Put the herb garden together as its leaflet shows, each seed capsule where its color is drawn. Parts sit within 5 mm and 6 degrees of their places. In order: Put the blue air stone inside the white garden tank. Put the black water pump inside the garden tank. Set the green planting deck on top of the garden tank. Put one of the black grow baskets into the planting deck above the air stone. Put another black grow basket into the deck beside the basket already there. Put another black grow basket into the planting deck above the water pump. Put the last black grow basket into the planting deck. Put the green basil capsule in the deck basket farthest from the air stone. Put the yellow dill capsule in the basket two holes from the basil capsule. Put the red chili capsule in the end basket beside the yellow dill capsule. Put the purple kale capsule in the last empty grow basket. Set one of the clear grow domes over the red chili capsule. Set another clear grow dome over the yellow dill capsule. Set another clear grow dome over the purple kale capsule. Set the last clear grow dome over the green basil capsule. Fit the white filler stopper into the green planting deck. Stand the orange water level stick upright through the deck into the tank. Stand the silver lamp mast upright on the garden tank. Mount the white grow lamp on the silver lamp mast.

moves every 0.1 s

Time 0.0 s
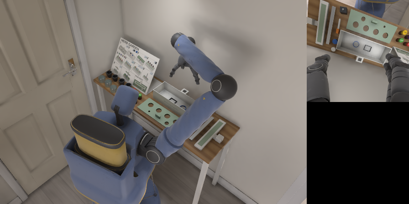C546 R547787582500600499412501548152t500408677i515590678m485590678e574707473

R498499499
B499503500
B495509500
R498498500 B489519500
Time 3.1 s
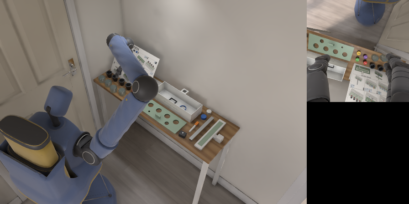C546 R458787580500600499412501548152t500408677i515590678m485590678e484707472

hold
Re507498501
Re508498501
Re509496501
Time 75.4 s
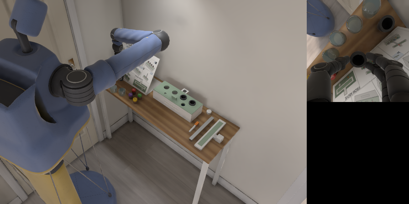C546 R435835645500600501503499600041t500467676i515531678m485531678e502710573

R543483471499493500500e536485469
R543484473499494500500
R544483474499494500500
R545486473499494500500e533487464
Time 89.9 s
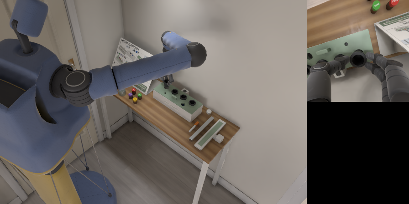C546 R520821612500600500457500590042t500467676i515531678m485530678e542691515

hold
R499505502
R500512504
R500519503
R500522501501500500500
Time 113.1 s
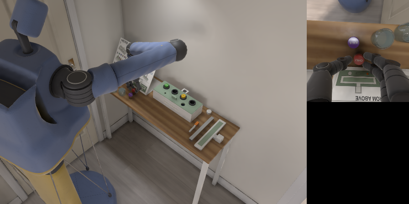C546 R459848618500600500428500569029t500473676i515525678m485525678e524709549

Rm500495500
Rt500504500i500495500m500495500
Rt500499500i500495500m500495500
Ri500499500m500501500
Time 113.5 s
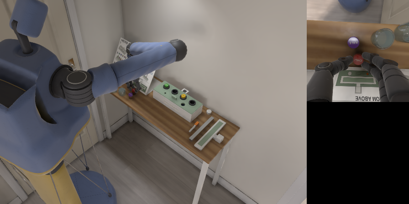C546 R458848618500600500428500569023t500474677i515520678m485520679e524709549

R499498500t500503499i500499499m500498499
R500492499t500507498i500498498m500497498
R502485497t500508498i500497498m500495498e504489498
R512477489t500505499i500497499m500496499
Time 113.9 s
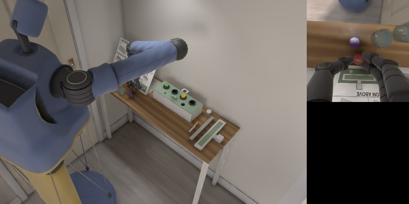C546 R460844617500600500428500569022t500476676i515520677m485520678e525707549

R524473481
R535473475t500505499m500495499
R539474474t500506498i500496499e524483460
R542475474i500495499m500494498e523482458
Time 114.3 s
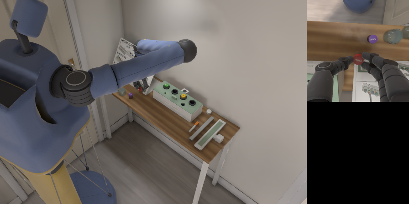C546 R474833607500600501428499569021t500476676i515520678m485520678e534699534

R542476475t500507498e522484456
R543478475i500494499m500493498e519487457
R545478475499500499500e518487456
R546478477e516489456
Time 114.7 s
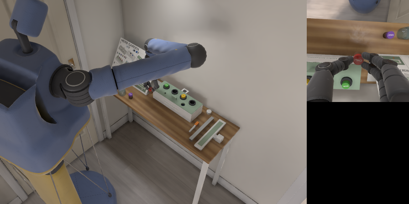C546 R493824596500600500428500569021t500476676i515519678m485520678e543692515

R546479478e515491455
R547480479e512492458
R547481479e510493460
R548483480e509495460
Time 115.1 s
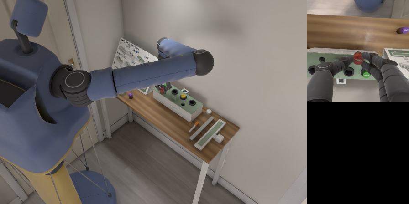C546 R514817587500600500428500569021t500476676i515519678m485520678e548688496

R548483481e507496463
R549484482e506496465
R550486482e504497470
R551489483e503499474
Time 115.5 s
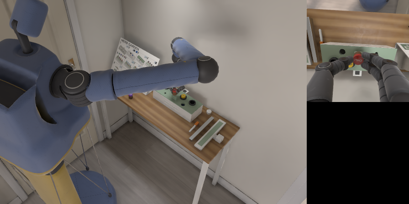C546 R535811579500600500428500569021t500476676i515519678m485520678e550686480

R551492484e502500478
R551496486
R550501487
R542511489
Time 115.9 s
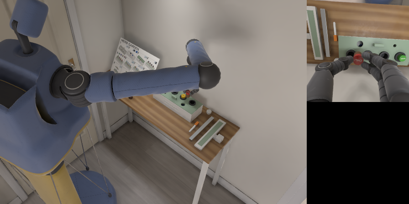C546 R557811573499600500428500569021t500476676i515519678m485520678e550687472

R532519492
R518519496
R506512499
R499506500
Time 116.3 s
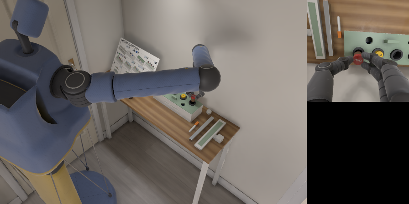C546 R564818571500600499428500569021t500476676i515519678m485520678e551690471

R498502499
Re500499502
hold
hold
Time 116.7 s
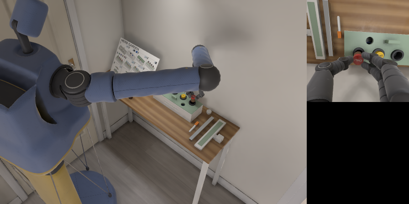C546 R564819571500600500428500569021t500476676i515519678m485520678e551690472

hold
hold
R498505501
R497513502
R497520502
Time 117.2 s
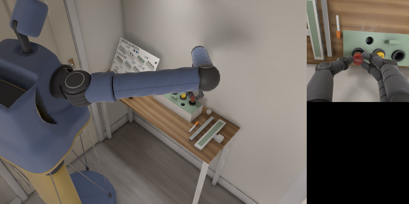C546 R563822572500600500428500569021t500476676i515519678m485520678e551691473

R498521501
R499518499501500500500
R499512499
R498505499
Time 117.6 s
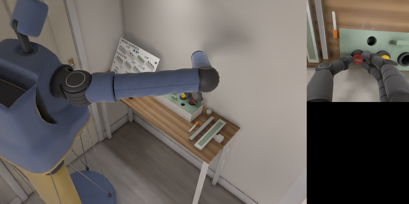C546 R564830572500600500428500569021t500476676i515519678m485520678e551695475

R498501500
hold
hold
Rt500504499i500498499m500497499
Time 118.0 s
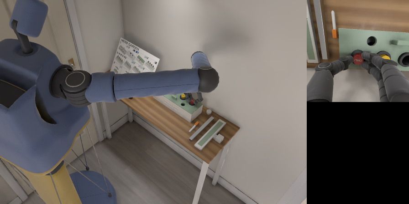C546 R563830572500600500428500569021t500476676i515519678m485519678e551695475

Rt500501500i500500501m500500501
Rt500499500i500502500m500502500
Rt500497500i500503500m500503500
Rt500496500i500505500m500505500
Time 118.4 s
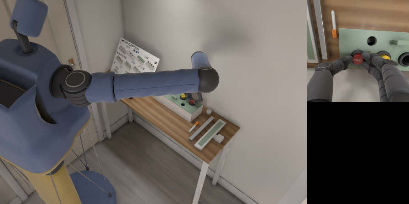C546 R563831572500600500428500569024t500474677i515520678m485520678e551695475

Rt500495499i500508500m500508500
Rt500497500i500509501m500509501
Rt500499500i500509501m500509501
Rt500501500i500507501m500505500
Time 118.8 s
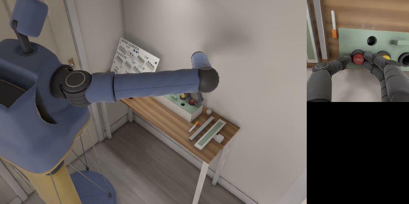C546 R563831572500600500428500569035t500470677i515527678m485528678e551695475

Rm500500499
Ri500499500m500498500
Ri500497500
R498493500t500498500i500499500m500501500
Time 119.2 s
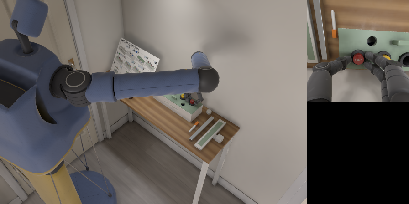C546 R563831572500600500428500569036t500471676i515529678m485529678e551695475

R497485500m500501500e500494500
R488479503e499490502
R472476507
R457480511
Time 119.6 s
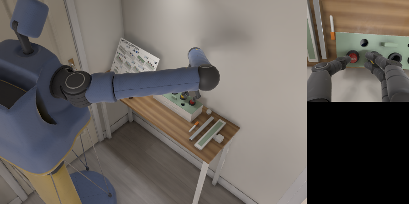C546 R556823574500600501428500569038t500469677i515530678m485529678e551692474

R448485515
R444493516e498499522
R443497517e497498526
R443499517e496500529
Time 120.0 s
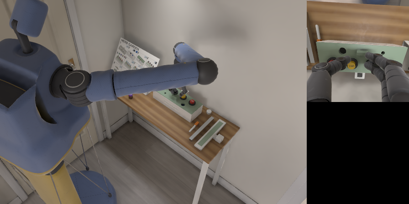C546 R533821582501600500428500569038t500469677i515530678m485529678e550690482

R443501516e495501530
R443501516
R443503515
R444504515e492505535
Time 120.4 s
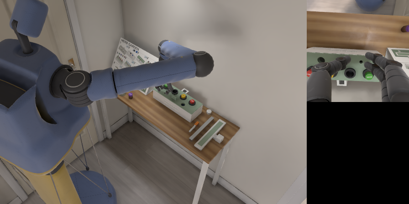C546 R511822589501600500428500569038t500469677i515530678m485529678e548690496

R443505516e489505540
R443506517e487506542
R444508516e486509541
R444508515e486510539
